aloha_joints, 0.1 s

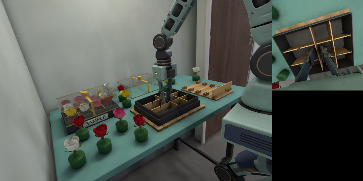R joints -7 15 5 129 -2 36 23, 382 75 47, 0 1 -100, -17 -99 -1, 24. Torso joints 294. Base. Camera -42 590 371, 73 -58 -35, -66 -75 -12
[-0.130, 0.255, 0.083, 2.251, -0.027, 0.634, 0.402, 0.17, 0.294, 0.000, 0.000, 0.000]

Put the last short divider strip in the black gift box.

[-0.128, 0.228, 0.084, 2.246, -0.023, 0.666, 0.398, 0.18, 0.294, 0.000, 0.000, 0.000]
